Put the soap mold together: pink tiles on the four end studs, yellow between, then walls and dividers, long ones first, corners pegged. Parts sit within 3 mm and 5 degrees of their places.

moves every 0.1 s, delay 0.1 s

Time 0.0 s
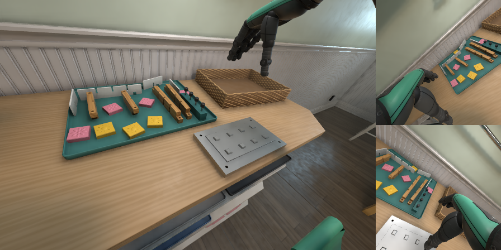C540 R541522343499600499458500591096t515488623i521606624m504606625r487607622l472604602e609526290 L453500286500600499541500409096t515512623i521394624m504394625r487393622l472396602e402488216 E474524

hold
R500495499 L501496499e499502507
R501487498501500500500e498494502 L501487497e497503516
R501478497501500501500e496488502 L501479497501500501500e498499520
R501474498e496483501 L501475498e501495519
R500473499e494481503 L501475499e504494518
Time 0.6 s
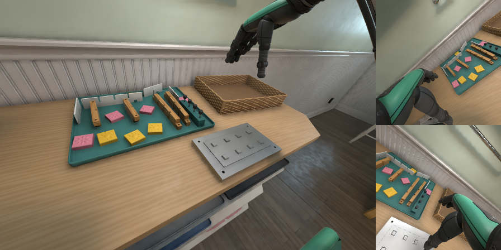C537 R539522347499600500457499590096t515488623i521606624m504606625r487607622l472604602e605530295 L451500289499600501542501409096t515512623i521394624m504394625r487393622l472396602e400497227 E474524

R500478500e494483503 L499478500e505493514
R499483502e495486502 L498483502e504490507
R498489503e497487499 L499489503499500500500e502489501
R499496502499500499500e499492498 L499496503499500499500e500493499
Re499499500
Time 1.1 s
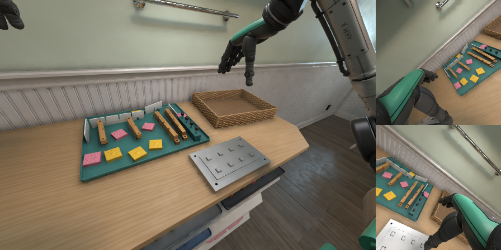C535 R536527353499600499457500590096t515488623i521606624m504606625r487607622l472604602e600536301 L448505295500600500542500409096t515512623i521394624m504394625r487393622l472396602e399505235 E474524

R500501500500500500500
hold
R500499500
L501499499
R503499497
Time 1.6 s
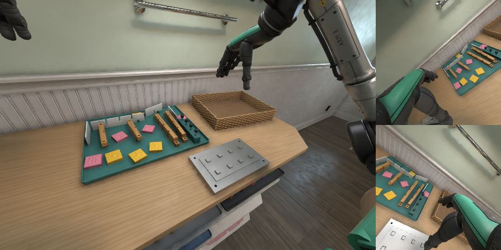C534 R536527353500600499457501590096t515488623i521606624m504606625r487607622l472604602e600536302 L448506296500600500542500409096t515512623i521394624m504394625r487393622l472396602e398505235 E474524

R507499494
R514500489
R519500486
R517499488
R511499492
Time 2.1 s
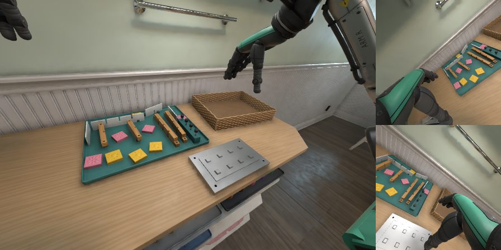C534 R542527348499600500457500590096t515488623i521606624m504606625r487607622l472604602e606536297 L448506296500600500542500409096t515512623i521394624m504394625r487393622l472396602e398505235 E474524

hold
hold
hold
hold
R501499499
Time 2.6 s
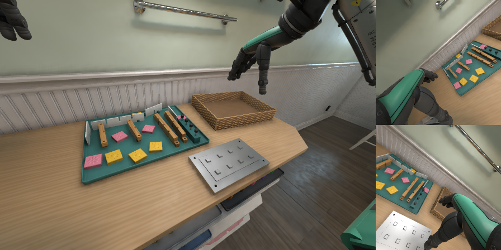C534 R544527347499600499457500590096t515488623i521606624m504606625r487607622l472604602e608536294 L448506296500600500542500409096t515512623i521394624m504394625r487393622l472396602e398505235 E474524

hold
Lm500501500
Li498500500m500515500r500508501l500501501
Li496500500m500547485r500538496l502520507
Li495500500m501556465r502563471l505552499
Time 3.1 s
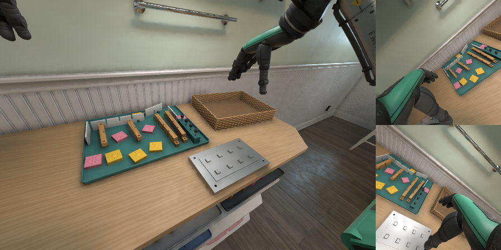C534 R544527347499600499457500590096t515488623i521606624m504606625r487607622l472604602e608536294 L448506296500600500542500409093t515512623i519394624m504413624r487405623l472400605e398505235 E474524

Lm502543453r502555450l507563472
Li498500500m502519463r502529451l505543452
Lr501506472
Ll500500481
Lr501499497
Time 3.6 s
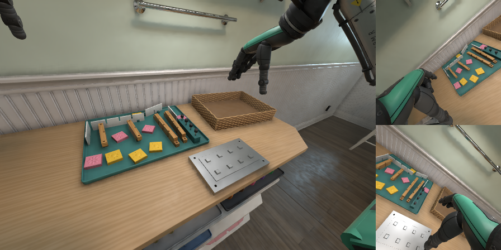C534 R544527347499600499457500590096t515488623i521606624m504606625r487607622l472604602e608536294 L448506296500600500542500409071t515512623i516395624m506457575r490461568l478461562e398505235 E474524

L500502500t500495501i500505501r500499498l501500498
L499507500t500489501i500511501
L498517502t500488501i500511501e495500492
L497529505t500487500i500513500e491501486
L495537508500500500500t500488500i500513500e488502481
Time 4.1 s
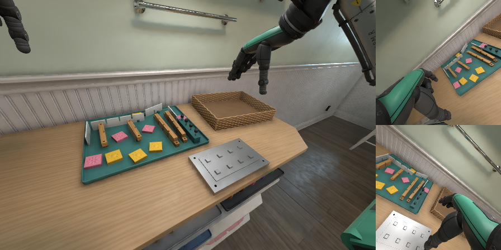C534 R544527347499600499457500590096t515488623i521606624m504606625r487607622l472604602e608536294 L447511297500600500542500409055t515501624i516406625m506457575r490460566l479461560e397506233 E474524

L493542511t500495500i500506500e488506484
L491543516t500481499i500518499m500500497r500500498l500500498e490513494
L489543520501501500500t500496500i500502500m500500499r500500499l500500499e491520501
L487543523t500487499i500513499m500500499r500500499l500500499e493521504
L486543525t500505500i500494500m500500501r500500501l500500501e494521505
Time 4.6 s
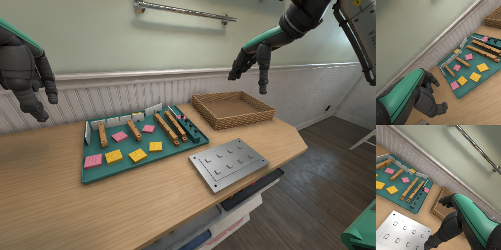C534 R544527347499600499457500590096t515488623i521606624m504606625r487607622l472604602e608536294 L443534305500600500542500409030t515485624i516422625m506457573r490460565l479461559e391511228 E474524

L486542526501501501500m500500501e494523506
L486543526
L486543525
L486543524501501500500
L488543522
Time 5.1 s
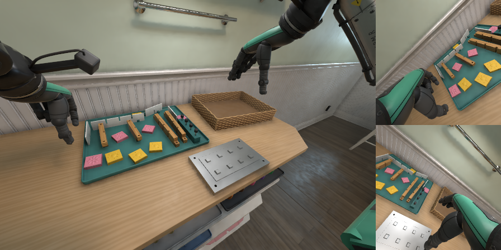C534 R544527347499600499457500590096t515488623i521606624m504606625r487607622l472604602e608536294 L435558319499600500540500408036t515489624i515418625m506457574r490460566l478461560e389523232 E474524

L490542518
L492542514501500501500e500515504
L494541510e500514503
L497533506e499513501
L498521503501500500500e500509501
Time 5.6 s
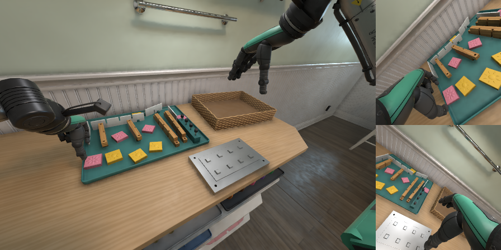C534 R544527347499600499457500590096t515488623i521606624m504606625r487607622l472604602e608536294 L431581327499600500540501408036t515489624i515418625m506457574r490460566l478461560e389533235 E474524

L499510501
L500504499
hold
L500499500
hold
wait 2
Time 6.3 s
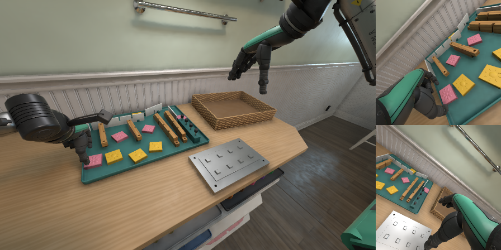C534 R544527347499600499457500590096t515488623i521606624m504606625r487607622l472604602e608536294 L431585328499600501540502408036t515489624i515418625m506457574r490460566l478461560e389536235 E474524

L500499500
hold
L500499500
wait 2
L501502502
L501505504500501500500
L501510503
L500515501
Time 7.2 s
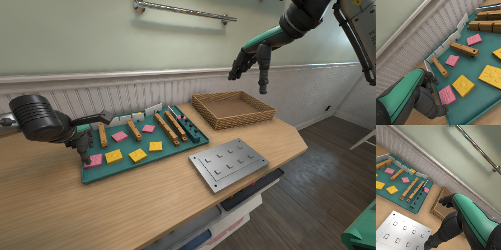C534 R544527347499600499457500590096t515488623i521606624m504606625r487607622l472604602e608536294 L431587329499600501539502408036t515489624i515418625m506457574r490460566l478461560e389537236 E474524

L500517499
L500516499
L500512499
L500508500
hold
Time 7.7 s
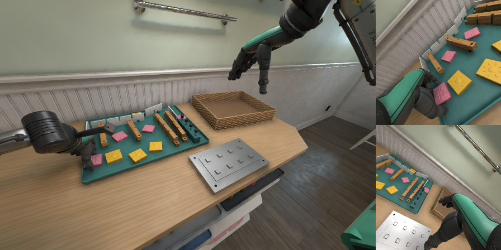C534 R544527347499600499457500590096t515488623i521606624m504606625r487607622l472604602e608536294 L431595329499600501539502408036t515489624i515418625m506457574r490460566l478461560e389540236 E474524

hold
hold
Lt500494500i500505500
hold
Lt500494500i500505500
Lt500496500i500504500
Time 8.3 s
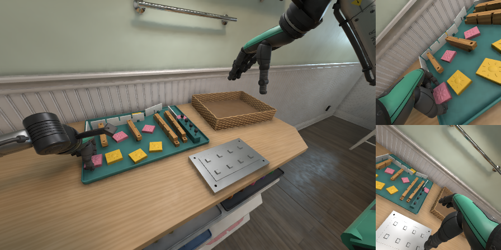C534 R544527347499600499457500590096t515488623i521606624m504606625r487607622l472604602e608536294 L431595329499600501539502408030t515484624i515422625m506457574r490460566l478461560e389540236 E474524

Lt500501500i500501500
Lt500494500i500507500m500500499r500500499l500500499
Lt501487498i501513498m500500497r500500497l501500497
Lt501482497i501516497
L500497499m500500497r500500497l501499497
L500492499t501482497i502517497m500500497r500500497l501499497
L500482500m500500497e500490500
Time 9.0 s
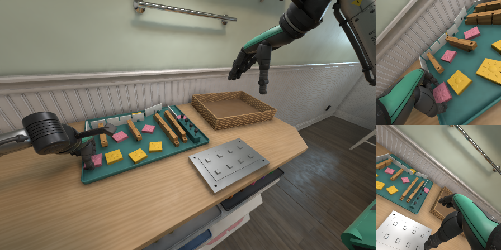C534 R544527347499600499457500590096t515488623i521606624m504606625r487607622l472604602e608536294 L431594329499600501539502408027t515482624i515424625m506457571r490460563l479461556e389540236 E474524

L501471500m500500497r500500497l500500498e499485498
L507470499500503500500m500500497r500499497l500500498
L518478498500507500500
L533487498500513500500m500500497r500499497l500499498
R500500500 L549495497500520500500
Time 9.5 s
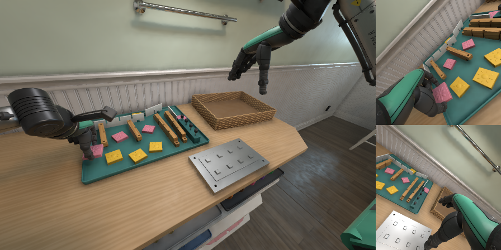C534 R544527347499600499457500590096t515488623i521606624m504606625r487607622l472604602e608536294 L436582328499600502532502405027t515482624i516424625m506457566r490459558l479460553e390535236 E474524

L559499496500524500500e511497516
L564500495500526499500m500499498r500499499l500499499
L564499495500527499500
L564500495500527500500
L564500495500526500500m500499499r499499499e523501525
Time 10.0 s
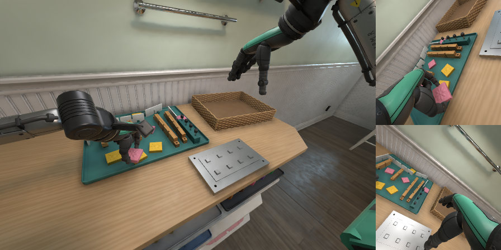C534 R544528347499600499457500590096t515488623i521606624m504606625r487607622l472604602e608536294 L469582326500600502485502401027t515482624i516424625m506456563r490458556l478458551e396535246 E474524

L565500495500526499500e526500525
L565499495501526499500e529502525
L564499495501526499500e533504525
L564500495500526499500e536505524
L564500496500526499500
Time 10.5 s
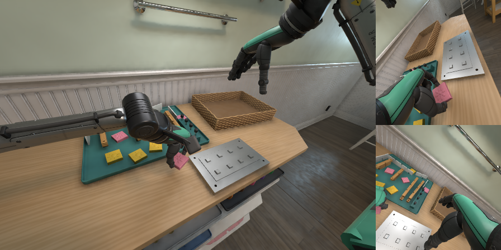C534 R544527347500600499457500590096t515488623i521606624m504606625r487607622l472604602e608536294 L505581322501600502440502420027t515482624i516424625m506455562r490458556l478458551e412535260 E474524

L561503496501525499500
L555508496501523499500
L542511497501517499500
L524513498500510500500
L510510499500505500500
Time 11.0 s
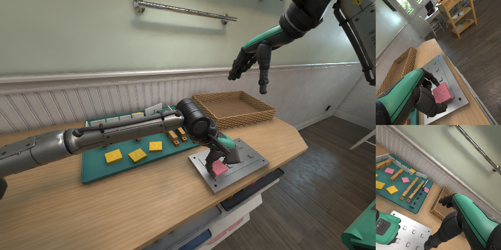C534 R544527347499600499457500590096t515488623i521606624m504606625r487607622l472604602e608536294 L533585320502600501413502450027t515482624i516424625m506455562r490458556l478458551e433540270 E474524

L503504500
hold
hold
hold
L499501502
L498503504501499501500
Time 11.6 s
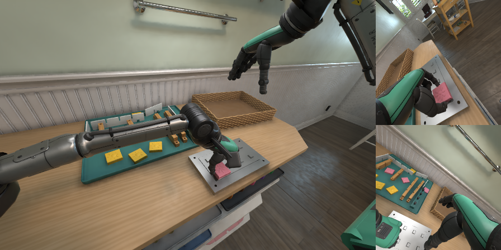C534 R544527347499600499457500590096t515488623i521606624m504606625r487607622l472604602e608536294 L534587320502600501412502453027t515482624i516424625m506455562r490458556l478458551e436542270 E474524

L499506504
L500509502
L500508500e501500500
L500505500
hold
